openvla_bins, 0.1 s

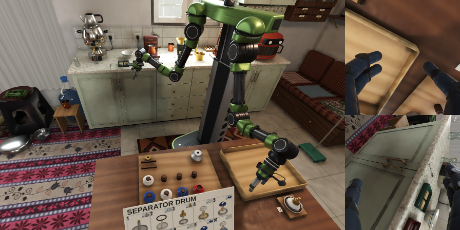R -402 -400 1629, -78 27 57, -54 -76 -37, 126, tips 0 -75 146, 12 74 147, -12 74 147. L 407 337 854, -5 77 63, -82 33 -47, 65, tips 0 42 146, 12 -40 147, -12 -41 147. Base. Camera 902, 6 -77 -64

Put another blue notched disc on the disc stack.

128 128 128 128 128 128 255 128 128 128 128 128 128 128 128 128 106 126 129 129 124 124 134 128 128 128 128 128 128 128 128 128 128 128 128
